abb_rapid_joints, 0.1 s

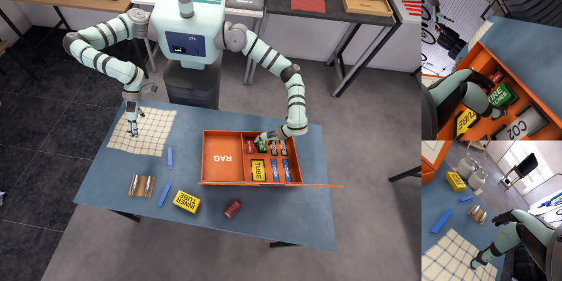R joints 98 55 -74 107 -145 94 -132, 557 -99 190, 0 0 -100, 100 0 0, 81, tips 13 -10 103, 18 89 104, 3 90 105. L joints 27 72 -14 78 139 -99 -52, 460 443 31, 2 1 -100, -17 99 0, 48, tips 13 -8 105, 18 -69 105, 3 -69 105. Torso joints 212. Base. Camera 961 256 879, -49 -7 -87, -17 99 2
T_ROB_R: MoveAbsJ [97.9,55.2,-73.9,106.8,-145.1,94.1,-131.7], vmax, fine, tool0;
T_ROB_R: g_MoveTo 80.6;
T_ROB_R: Set_thumb [12.6,-10.3,103.3];
T_ROB_R: Set_index [17.8,89.0,104.3];
T_ROB_R: Set_middle [3.4,89.6,105.3];
T_ROB_L: MoveAbsJ [27.5,72.0,-14.2,77.8,139.5,-99.2,-51.9], vmax, fine, tool0;
T_ROB_L: g_MoveTo 48.2;
T_ROB_L: Set_thumb [12.8,-8.4,104.8];
T_ROB_L: Set_index [17.7,-69.1,105.4];
T_ROB_L: Set_middle [3.3,-69.4,105.5];
Set_torso [212.1];
Set_base [0.0,0.0,0.0];

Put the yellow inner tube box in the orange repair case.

T_ROB_L: MoveAbsJ [28.3,74.0,-14.1,79.2,141.6,-100.2,-49.8], vmax, fine, tool0;
T_ROB_L: g_MoveTo 47.9;
T_ROB_L: Set_thumb [13.1,-8.3,104.8];
T_ROB_L: Set_index [17.6,-68.9,105.4];
T_ROB_L: Set_middle [3.4,-69.1,105.4];
